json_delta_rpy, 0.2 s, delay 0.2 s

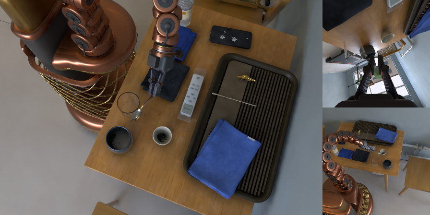R 410 -198 148, 6 -71 -70, 91 -25 33, 8. Camera 563 -518 999, -12 30 -94, 93 36 -1

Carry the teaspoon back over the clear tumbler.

{"arm": {"position": {"x": -27.2, "y": 1.8, "z": -8.7}, "rotation": {"roll": -0.5, "pitch": 7.6, "yaw": 5.3}, "grip": 0.00}}
